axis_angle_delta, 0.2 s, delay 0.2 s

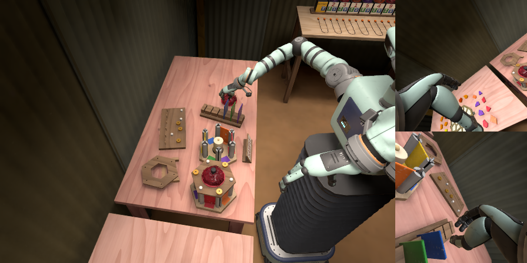R 468 -471 1050, 4 -25 -97, 100 -3 5, 18, tips 13 24 105, 20 55 106, 5 55 105. L 421 342 1529, 0 0 -100, -100 0 0, 81, tips 13 10 103, 18 -89 104, 3 -90 105. Base. Camera 639 583 1987, 0 -66 -76, -100 4 -3

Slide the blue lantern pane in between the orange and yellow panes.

right position: -0.3 -2.3 -2.3; rotation: -0.02 0.04 -1.00 16.4; gripper: 1.8; thumb: 0.0 -0.1 0.0; index: 0.0 0.1 0.0; middle: 0.0 0.0 0.1
left position: 0.0 0.0 0.0; rotation: -0.15 0.99 0.02 0.1
base: 0.0 0.0 0.0
